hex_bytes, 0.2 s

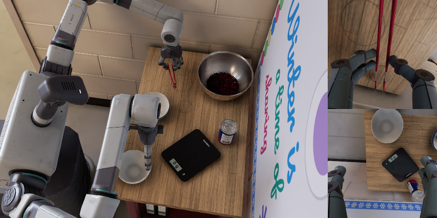R -54 1170 562, 0 100 0, 5 0 100, 126, tips 0 -75 146, 12 74 147, -12 74 147. L 24 1406 1068, -1 100 3, -99 0 -15, 19, tips 0 19 146, 12 -17 147, -12 -18 147. Camera 1474, 0 86 52, 100 1 0

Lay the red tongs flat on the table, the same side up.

8008008008008008000008008008008008008008008008007897E5959800772870FA8800800800800800800800800800
